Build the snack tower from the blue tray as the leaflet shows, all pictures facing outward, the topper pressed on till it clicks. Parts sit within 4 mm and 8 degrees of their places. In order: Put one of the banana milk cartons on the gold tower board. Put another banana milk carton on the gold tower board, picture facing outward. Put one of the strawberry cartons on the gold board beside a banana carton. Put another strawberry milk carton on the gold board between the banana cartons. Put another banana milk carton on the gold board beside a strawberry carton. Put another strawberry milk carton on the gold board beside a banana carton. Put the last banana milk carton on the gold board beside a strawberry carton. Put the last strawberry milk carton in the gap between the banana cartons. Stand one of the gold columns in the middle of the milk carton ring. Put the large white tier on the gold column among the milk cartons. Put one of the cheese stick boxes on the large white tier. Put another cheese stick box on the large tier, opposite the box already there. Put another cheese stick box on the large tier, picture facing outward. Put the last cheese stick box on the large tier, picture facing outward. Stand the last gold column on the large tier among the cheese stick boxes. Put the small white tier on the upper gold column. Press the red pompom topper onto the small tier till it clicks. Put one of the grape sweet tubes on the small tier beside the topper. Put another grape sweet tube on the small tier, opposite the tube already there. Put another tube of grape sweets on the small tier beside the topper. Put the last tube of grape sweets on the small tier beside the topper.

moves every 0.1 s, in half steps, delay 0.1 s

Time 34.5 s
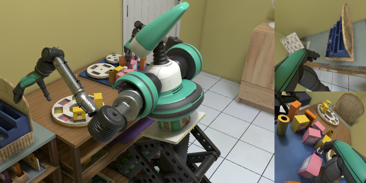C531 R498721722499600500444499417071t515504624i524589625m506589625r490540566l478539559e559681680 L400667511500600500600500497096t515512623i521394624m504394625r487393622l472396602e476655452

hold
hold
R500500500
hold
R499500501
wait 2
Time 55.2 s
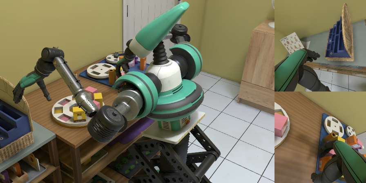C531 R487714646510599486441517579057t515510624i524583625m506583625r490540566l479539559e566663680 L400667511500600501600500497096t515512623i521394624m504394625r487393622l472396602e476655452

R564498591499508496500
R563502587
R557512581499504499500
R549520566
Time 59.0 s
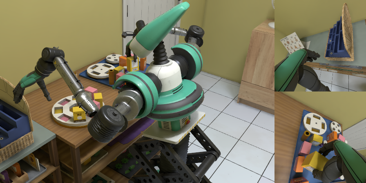C531 R496697668510598481449521584039t515520624i524574625m506574625r490542557l478541551e585662678 L400667511500600500600500497096t515512623i521394624m504394625r487393622l472396602e476655452

R398498453496514501500e385472507
R398498453496514501500e384476497
R398498453496514504500e389478487
R398498453496514504500
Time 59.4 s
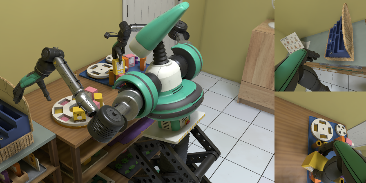C531 R475697658508597477457524587039t515520624i524574625m506574625r490543556l478541551e561656679 L400667511500600500600500497096t515512623i521394624m504394625r487393622l472396602e476655452

R398498453496512504500
R398500453496512504500
R398498453496514504500
R398498453497514503500
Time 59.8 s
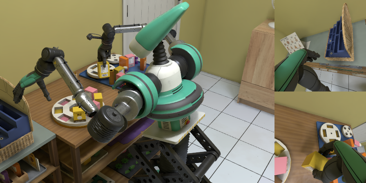C531 R453697648504596473465526590039t515520624i524574625m506574625r490543556l478541551e538654673 L400667511500600500600500497096t515512623i521394624m504394625r487393622l472396602e476655452

R398498453497514503500e410494440
R398502453497514506500e414496433
R404508456497514506500e418504429
R426542466498510504500e438526446
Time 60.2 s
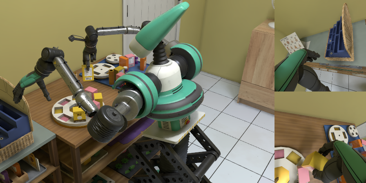C531 R432697638500595470474529592039t515520624i524574625m506574625r490543556l478541551e518653661 L400667511500600500600500497096t515512623i521394624m504394625r487393622l472396602e476655452

R451574480498506504500e460536469
R473590492
R490584498500502503500
R499568501
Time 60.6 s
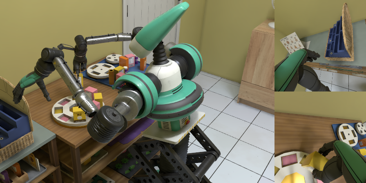C531 R420710632497595469478530593039t515520624i524574625m506574625r490543556l478541551e509659652 L400667511500600500600500497096t515512623i521394624m504394625r487393622l472396602e476655452

R501548501
R501526501
hold
hold
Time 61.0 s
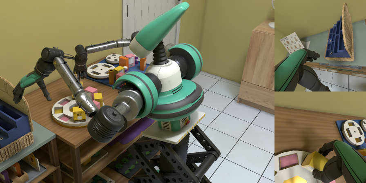C531 R420721632496595469479529593039t515520624i524574625m506574625r490543556l478541551e508665653 L400667511500600501600500497096t515512623i521394624m504394625r487393622l472396602e476655452

hold
R501498501503500503500
R501500501506502506500
R503502500506502506500
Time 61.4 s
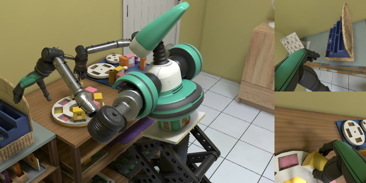C531 R420721633495595470478528594039t515520624i524574625m506574625r490543556l478541551e508665653 L400667511500600500600500497096t515512623i521394624m504394625r487393622l472396602e476655452

R500504500
R500508500
R501510501
R504506504
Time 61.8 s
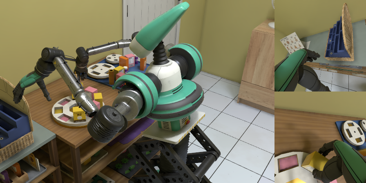C531 R420723633493596472478526594039t515520624i524574625m506574625r490543556l478541551e509665654 L400667511500600500600500497096t515512623i521394624m504394625r487393622l472396602e476655452

R506502506501500499500
R500504497511500495500
R495508486521500491500e470490460
R491512481523500489500e470492454
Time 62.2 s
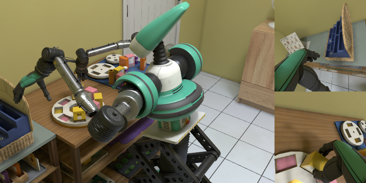C531 R420724633496597477479522595039t515520624i524574625m506574625r490543556l478541551e508665653 L400667511500600500600500497096t515512623i521394624m504394625r487393622l472396602e476655452

R492512486517500492500
R497512491
R500508497
hold
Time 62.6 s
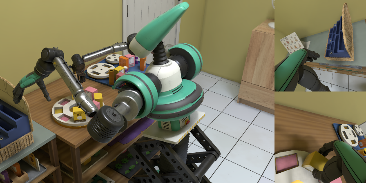C531 R419727630500599486480513597039t515520624i524574625m506574625r490543556l478541551e503665645 L400667511500600500600500497096t515512623i521394624m504394625r487393622l472396602e476655452

hold
hold
R500502500t500512498i499493499m500494499
Rt500504500i500498500m500498500
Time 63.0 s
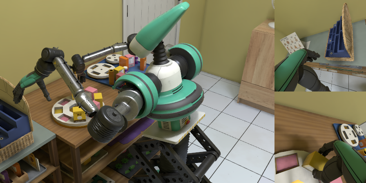C531 R419727630500599487480513597039t516520624i524574625m506574625r490543556l478541551e503665645 L400667511500600501600500497096t515512623i521394624m504394625r487393622l472396602e476655452

R503502500t500499500i500501500m500501500
Rt500499500i500502500m500502500
Rt500499500i500502500m500502500
R500500500t500498500i500503500m500503500
Rt500496500i500505500m500504500r500499502l500499501
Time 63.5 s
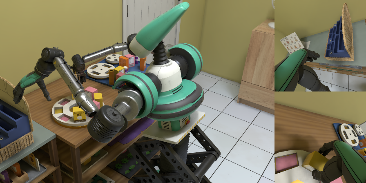C531 R419728630500599486480513597043t516518624i524576626m506576625r490543556l478541551e503665645 L400667511500600500600500497096t515512623i521394624m504394625r487393622l472396602e476655452

Ri500504500r500497503l501498503
Rt499498500r500498506l501498505
Rm500501500r500499504
R500494500t499498500i500502500m500502500r500500503
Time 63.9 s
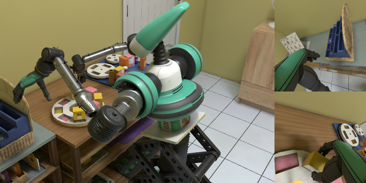C531 R419728631500599486480513597050t516514624i524580626m506579625r490540559l479539554e503665645 L400667511500600500600500497096t515512623i521394624m504394625r487393622l472396602e476655452

R500472500t500497500i500503500m500503500r500500502l500500502
R504446504r500500502
R519438526501498501500r500500502l500500502
R535446552501496504500m500501500r500500502l500500502e544464552
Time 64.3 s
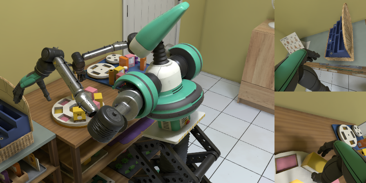C531 R419722631500599486480513597055t515512624i524582626m506582625r490540563l479539557e503663646 L400667511500600500600500497096t515512623i521394624m504394625r487393622l472396602e476655452

R550468576501492507500r500500502e565472574
R558486591501492507500r500500502e580486581
R564496596501492507500e586498579
R564496596501490507500e596496572
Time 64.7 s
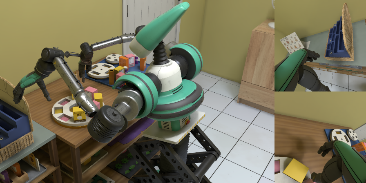C531 R428715645496599488475511596056t515511624i524583626m506583625r490540565l478539559e516658660 L400667511500600501600500497096t515512623i521394624m504394625r487393622l472396602e476655452

R565496595501490507500e597496562
R564496596500492508500e598504554
R564496596500492508500e598510545
R564498596498492507500e598512537
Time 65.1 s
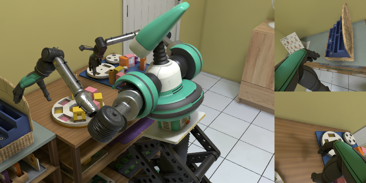C531 R441714665491599488468508594057t515511624i524583626m506583625r490540566l478539559e535658673 L400667511500600501600500497096t515512623i521394624m504394625r487393622l472396602e476655452

R564498596501492507500e595514528
R564498596501492507500e594516521
R564498596500490508500e593516514
R564496596500490508500e589512507
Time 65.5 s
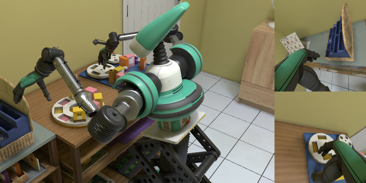C531 R452714682487598488463506593057t515511624i524583626m506583625r490540566l478539559e555661679 L400667511500600501600500497096t515512623i521394624m504394625r487393622l472396602e476655452

R564496596500492508500
R564498596500492508500
R564498596500492508500
R564496596500492508500
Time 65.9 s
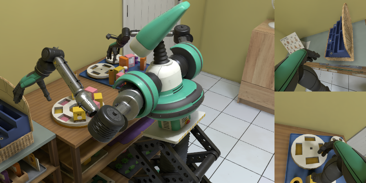C531 R465713702482597486456505590057t515511624i524583626m506583625r490540566l478539559e572664680 L400667511500600501600500497096t515512623i521394624m504394625r487393622l472396602e477655452

R564498596500492508500
R564498596500492508500
R564500596500492508500
R564504596500492508500
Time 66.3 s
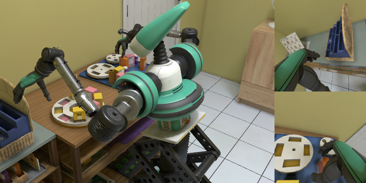C531 R479713725477596484450502587057t515511624i524583626m506583625r490540566l478539559e582667679 L400667511500600501600500497096t515512623i521394624m504394625r487393622l472396602e477655452

R560512589500492508500
R553520579500492508500e497504503
R538530558
R523536536500498503500
